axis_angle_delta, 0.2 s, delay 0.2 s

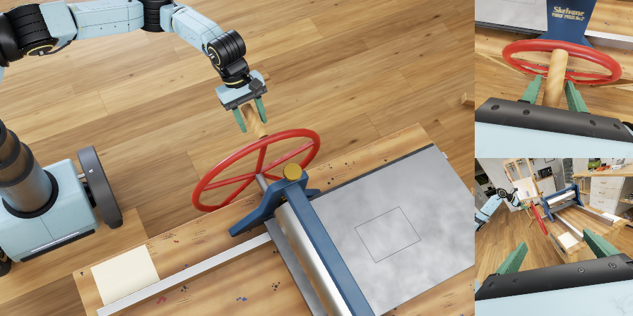R 378 -75 1150, 35 90 -28, 93 -37 -2, 110. L 374 651 1007, 56 13 -82, 0 -99 -16, 46. Camera 898 269 2082, -37 25 -89, 44 90 7

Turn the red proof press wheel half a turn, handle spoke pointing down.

right position: 0.0 0.0 0.0
left position: 0.0 0.0 0.0; gripper: 0.0
